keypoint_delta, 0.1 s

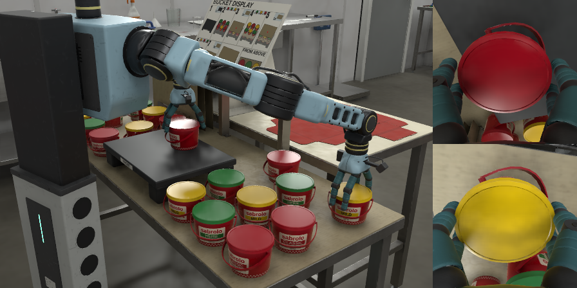R 369 604 1125, 0 100 0, -73 0 -68, 106, tips 20 -60 132, 19 61 132, -19 62 132, -19 -61 132. L -117 519 1487, 0 100 0, -96 0 -30, 112, tips 19 64 132, 19 -66 131, -19 -65 132, -19 65 132. Base. Camera 675, 0 37 93, 100 1 0

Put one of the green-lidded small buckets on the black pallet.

R500441501491499487509499512t499540502i500436495m500436495r500563495 L480461518505499499495499501t500499501i500503501m500503501r500496501 B500500500
